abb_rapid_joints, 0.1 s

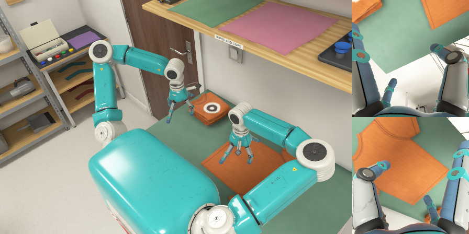R joints 102 43 -80 109 105 -83 10, 386 -75 990, 0 0 -100, 24 97 0, 89, tips 0 -54 123, 94 0 111, 0 49 123, -94 0 111. L joints 137 72 -116 121 -54 73 -18, 362 229 1068, 0 0 -100, 21 -98 0, 90, tips 0 54 124, 96 0 108, 0 -49 123, -96 0 108. Torso joints 405. Base. Camera -205 -507 1895, 43 59 -68, 72 -68 -14
T_ROB_R: MoveAbsJ [102.1,42.9,-79.8,109.2,104.6,-83.4,10.1], vmax, fine, tool0;
T_ROB_R: g_MoveTo 89.5;
T_ROB_R: Set_thumb [0.0,-54.0,123.3];
T_ROB_R: Set_index [94.0,0.0,110.6];
T_ROB_R: Set_middle [0.0,48.9,123.3];
T_ROB_R: Set_ring [-94.0,0.0,110.6];
T_ROB_L: MoveAbsJ [136.7,71.5,-116.3,121.3,-54.2,72.5,-18.3], vmax, fine, tool0;
T_ROB_L: g_MoveTo 89.9;
T_ROB_L: Set_thumb [0.0,54.1,123.6];
T_ROB_L: Set_index [96.4,0.0,108.3];
T_ROB_L: Set_middle [0.0,-49.2,123.5];
T_ROB_L: Set_ring [-96.4,0.0,108.4];
Set_torso [405.2];
Set_base [0.0,0.0,0.0];

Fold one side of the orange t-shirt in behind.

T_ROB_R: MoveAbsJ [101.8,44.7,-80.5,113.3,104.1,-82.1,18.9], vmax, fine, tool0;
T_ROB_R: g_MoveTo 73.9;
T_ROB_R: Set_thumb [0.0,-46.6,123.3];
T_ROB_R: Set_index [96.6,0.0,108.1];
T_ROB_R: Set_middle [0.0,37.4,123.3];
T_ROB_R: Set_ring [-96.6,0.0,108.1];
T_ROB_L: MoveAbsJ [136.2,68.6,-116.9,122.2,-54.5,69.2,-9.9], vmax, fine, tool0;
T_ROB_L: g_MoveTo 73.9;
T_ROB_L: Set_thumb [0.0,46.6,123.6];
T_ROB_L: Set_index [96.6,0.0,108.7];
T_ROB_L: Set_middle [0.0,-37.6,123.5];
T_ROB_L: Set_ring [-96.6,0.0,108.7];
Set_base [0.1,0.0,0.0];
